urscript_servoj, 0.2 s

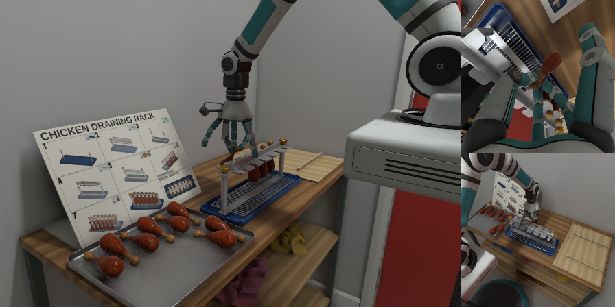R joints 5 35 105 1 40 82, 583 -43 942, 0 1 -100, 4 -100 -1, 15, tips 0 -16 147, 94 -31 142, 8 11 146, -10 14 147, -94 -31 143. Torso joints 745. Base. Camera 0 747 1234, 57 -76 -30, -79 -61 2
servoj([0.0866, 0.6081, 1.8364, 0.0137, 0.6976, 1.4300])
rq_move(231)
set_thumb([0.000, -0.016, 0.147])
set_index([0.094, -0.031, 0.142])
set_middle([0.008, 0.011, 0.146])
set_ring([-0.010, 0.014, 0.147])
set_little([-0.094, -0.031, 0.143])
set_torso([0.745])
set_base([0.000, 0.000, 0.0000])

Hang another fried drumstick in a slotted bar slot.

servoj([0.1030, 0.6082, 1.8537, 0.0044, 0.6787, 1.4221])
rq_move(254)
set_thumb([-0.001, -0.009, 0.143])
set_index([0.095, -0.031, 0.142])
set_middle([0.008, 0.011, 0.145])
set_ring([-0.006, 0.008, 0.144])
set_little([-0.093, -0.031, 0.143])
set_base([0.000, 0.000, 0.0001])
